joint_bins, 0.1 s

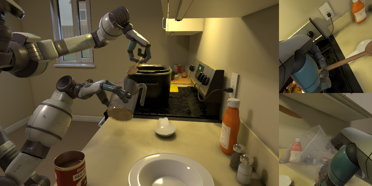R joints 53 14 -50 135 -49 -98 69, 640 -31 157, 78 -4 -62, 52 -51 69, 102, tips 21 -1 153, 30 124 155, 6 119 154. L joints 136 59 -89 117 76 -89 59, 678 247 295, -6 7 -100, -100 -6 6, 0, tips 24 -45 133, 28 -68 135, 9 -55 79. Torso joints 446. Camera 820 -718 393, -14 96 -26, 99 15 0

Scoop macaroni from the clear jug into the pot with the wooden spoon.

131 135 127 129 129 129 119 186 128 128 128 128 128 128 128 128 128 125 124 126 129 126 126 135 0 128 128 128 128 128 128 128 128 128 128
